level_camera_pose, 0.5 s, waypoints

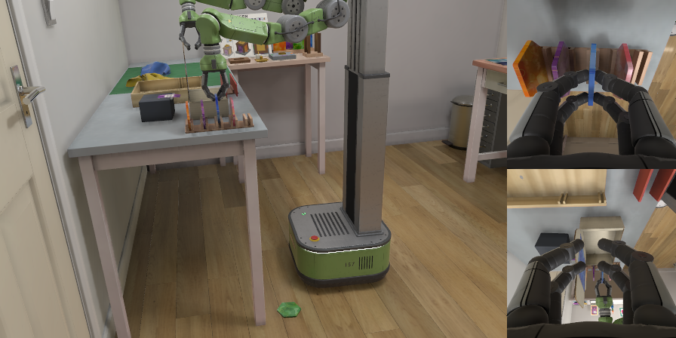R -283 216 2018, 6 91 -40, 99 0 15, 18, tips 18 -17 147, 18 17 147, -18 17 147, -18 -17 147. L -155 348 1569, 0 100 -1, 99 0 15, 2, tips 18 9 146, 18 -9 146, -18 -9 146, -18 8 146. Base. Camera 1357, -2 38 93, 100 6 0
R429554755506591460599500515018t500500500i500500500m500500500r500500500 L461587642500600499599500515002t500500500i500500500m500500500r500500500 B500500500

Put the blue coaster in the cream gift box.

R429554754506591460599500515018m500499499 L460566645500600496599499489000t500482490i500528483m500527484r500472484
